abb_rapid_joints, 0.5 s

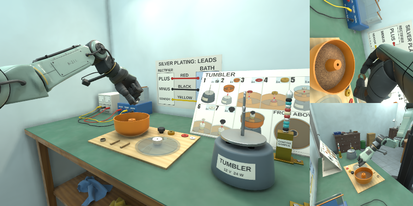R joints -30 22 89 -19 -67 -23, 694 265 145, 37 -41 -83, 74 68 -1, 6, tips 23 38 129, 24 72 131, 8 54 76, -13 51 67. Torso joints 756. Camera 334 -336 272, 59 79 -18, 79 -61 -4
MoveAbsJ [-30.4,22.4,89.0,-19.3,-67.4,-23.4], vmax, fine, tool0;
g_MoveTo 5.8;
Set_thumb [22.6,38.1,128.8];
Set_index [24.1,72.4,130.9];
Set_middle [8.0,53.6,76.3];
Set_ring [-13.4,51.3,67.4];
Set_torso [755.7];

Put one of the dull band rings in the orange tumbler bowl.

MoveAbsJ [-29.0,22.1,79.7,-16.1,-50.6,-36.4], vmax, fine, tool0;
g_MoveTo 0.0;
Set_thumb [22.8,43.1,126.5];
Set_index [24.7,67.1,128.3];
Set_middle [8.0,53.1,76.8];
Set_ring [-13.4,51.3,67.3];
